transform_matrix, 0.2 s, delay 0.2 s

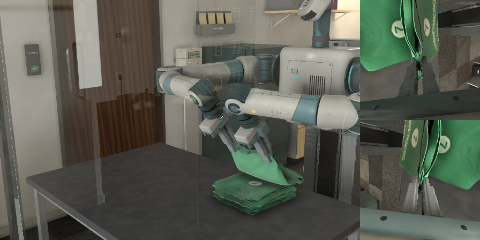R 457 -78 173, -58 0 -82, 82 0 -58, 8. L 459 73 172, -58 0 -81, -81 0 58, 9. Base. Camera 1522 846 610, -64 -73 -23, -75 67 -2
right matrix: 0.002 0.818 -0.576 0.457 1.000 0.000 0.003 -0.078 0.003 -0.576 -0.818 0.173; gripper: 0.008
left matrix: 0.002 -0.815 -0.580 0.459 -1.000 -0.003 0.001 0.073 -0.002 0.580 -0.815 0.172; gripper: 0.009
base: 0.000 0.000 0.000

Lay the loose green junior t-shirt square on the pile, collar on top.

right matrix: 0.002 0.760 -0.650 0.481 1.000 -0.004 -0.002 -0.077 -0.004 -0.650 -0.760 0.150
left matrix: 0.003 -0.759 -0.651 0.483 -1.000 -0.004 0.001 0.074 -0.004 0.651 -0.759 0.149; gripper: 0.008
